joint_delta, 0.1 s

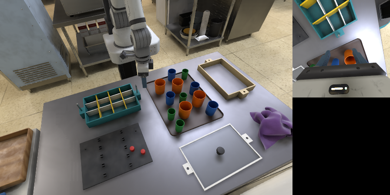R joints 1 21 129 -1 29 111, 456 -9 135, 0 -1 -100, -93 37 0, 73. Torso joints 493. Base. Camera 990 -162 649, -62 17 -76, 35 93 -7

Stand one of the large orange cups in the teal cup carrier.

R412506503504491427500 B500500500
